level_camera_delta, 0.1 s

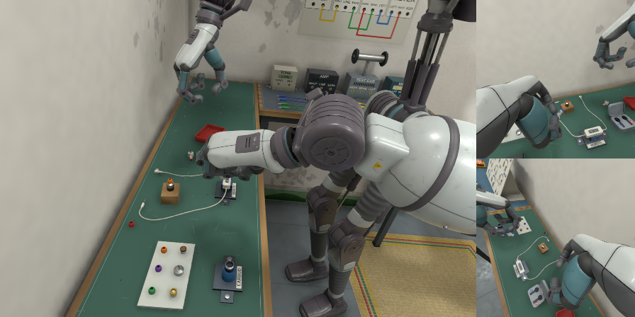R -50 285 689, 32 95 0, -79 26 -56, 13, tips 24 35 133, 26 82 135, 8 55 93. L 3 352 469, -14 88 44, 99 14 4, 0, tips 24 -44 133, 27 -70 136, 9 -55 84. Camera 489, 5 55 83, 100 -9 0

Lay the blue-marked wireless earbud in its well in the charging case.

R502495490482513483499t500500500i500500500m500500500 L501478510527491503500t501496499i501504498m500499497
